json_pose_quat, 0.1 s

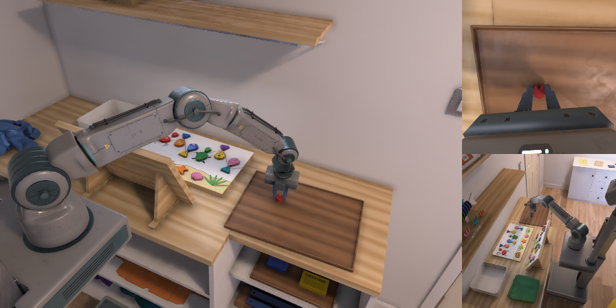R 606 -417 33, 14 1 -99, 15 -99 1, 24. Base. Camera -266 -629 861, 73 34 -59, 44 -90 2
{"arm": {"position": [0.606, -0.417, 0.033], "rotation": [0.001, -0.994, -0.077, -0.071], "gripper": 0.024}, "base": [0.000, 0.000, 0.000]}

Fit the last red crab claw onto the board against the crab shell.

{"arm": {"position": [0.611, -0.397, 0.058], "gripper": 0.000}}
